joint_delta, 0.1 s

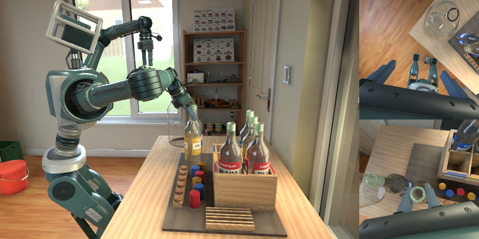R joints 115 60 -106 124 -105 76 69, 471 -240 239, 50 -3 -86, -7 -100 -1, 28. L joints 154 29 -121 88 -38 99 -132, 388 152 460, 0 0 -100, 0 -100 0, 110. Torso joints 383. Base. Camera 30 -1167 509, 36 89 -26, 92 -38 -3

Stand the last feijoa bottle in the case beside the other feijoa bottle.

R504499504499507505498472 B500500500
